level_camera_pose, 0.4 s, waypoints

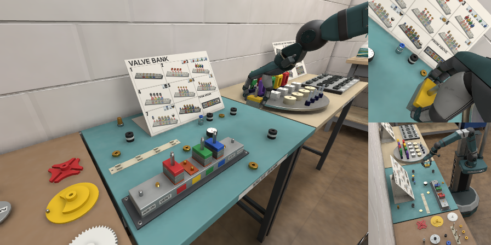R 252 226 590, -5 100 -3, -61 0 80, 47, tips 16 14 124, 21 76 125, 4 76 125. Base. Camera 360, -1 47 88, 100 2 0
R563556397495600497439500580047t500500500i500500500m500500500 B500500500

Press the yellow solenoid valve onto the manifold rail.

R563556397495600497439500580033t501514498i500491499m500494499 B584500500
